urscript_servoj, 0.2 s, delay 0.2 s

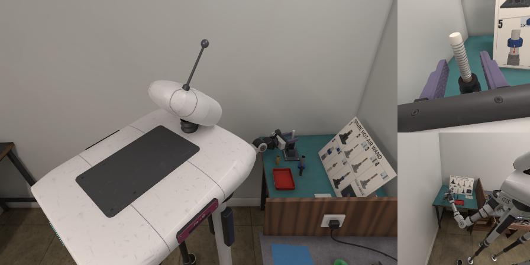R joints -65 44 80 95 127 17 9, 923 11 140, 90 -42 -11, -42 -91 0, 48. Torso joints 657. Base. Camera -225 -500 1154, 51 60 -62, 70 -71 -11
servoj([-1.1284, 0.7700, 1.3978, 1.6667, 2.2120, 0.2999, 0.1521])
rq_move(143)
set_torso([0.657])
set_base([0.000, 0.000, 0.0000])

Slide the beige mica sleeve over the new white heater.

servoj([-1.2384, 0.8003, 1.4048, 1.8299, 2.2088, 0.4881, 0.1000])
